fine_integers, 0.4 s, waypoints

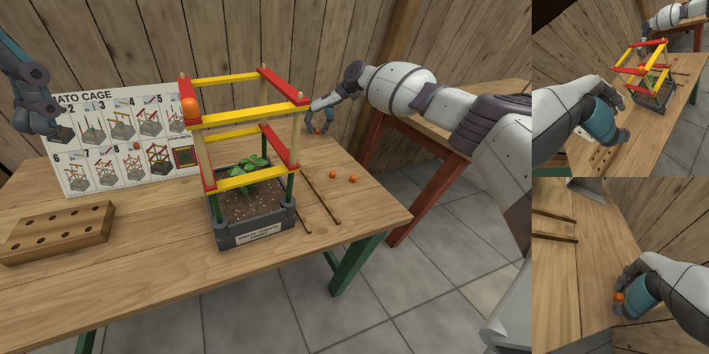R 811 -669 23, -3 -2 -100, 78 62 -4, 24, tips 22 35 153, 33 82 154, 9 78 154. L 519 77 395, 0 0 -100, -71 70 0, 42, tips 21 -27 153, 33 -89 154, 9 -89 154. Base. Head -32 43. Camera 247 -44 495, 62 -39 -68, -53 -85 0
81054,-66943,2307,-13551,-28112,497,2421,2190,3502,15314,3339,8156,15415,911,7770,15445,51933,7702,39477,12088,-28977,13,4172,2114,-2687,15335,3339,-8910,15435,856,-8888,15415,0,0,0,-5635,7536

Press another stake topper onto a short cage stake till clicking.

81067,-66945,3398,-13553,-28113,495,1230,2095,4048,15312,3339,7661,15416,912,6967,15453,51944,7695,39472,12087,-28977,12,4171,2131,-2673,15334,3335,-8913,15432,853,-8891,15410,1,-3,2,-5610,7531
